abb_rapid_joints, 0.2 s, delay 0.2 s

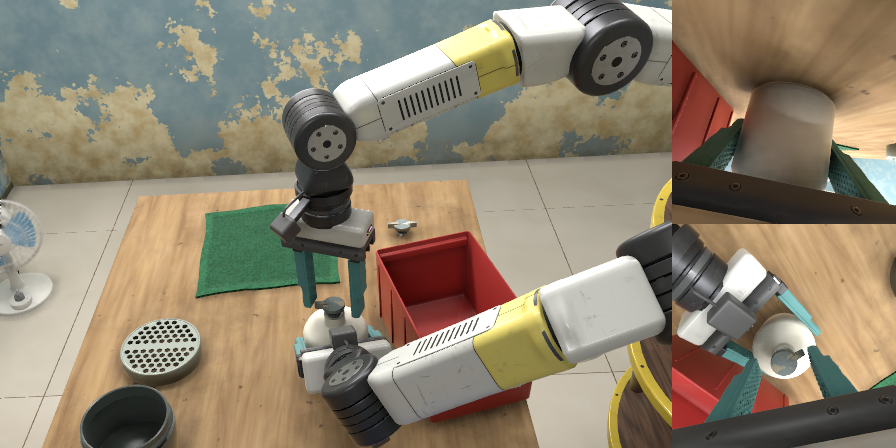R joints -26 70 -20 38 10 76 127, 765 81 132, 0 0 -100, 93 -36 0, 58. L joints 28 74 30 63 27 55 -116, 768 71 45, 15 -85 -50, 98 17 0, 89. Camera 723 835 797, 3 -81 -58, -100 0 -6
T_ROB_R: MoveAbsJ [-25.8,69.6,-19.7,38.1,10.1,76.5,126.8], vmax, fine, tool0;
T_ROB_R: g_MoveTo 57.6;
T_ROB_L: MoveAbsJ [28.2,73.9,30.1,62.8,27.1,55.2,-115.9], vmax, fine, tool0;
T_ROB_L: g_MoveTo 88.6;

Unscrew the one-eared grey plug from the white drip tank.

T_ROB_R: MoveAbsJ [-27.8,69.9,-25.8,39.1,15.6,76.2,164.8], vmax, fine, tool0;
T_ROB_L: MoveAbsJ [28.2,73.8,30.1,62.9,27.0,55.1,-115.9], vmax, fine, tool0;
T_ROB_L: g_MoveTo 82.7;
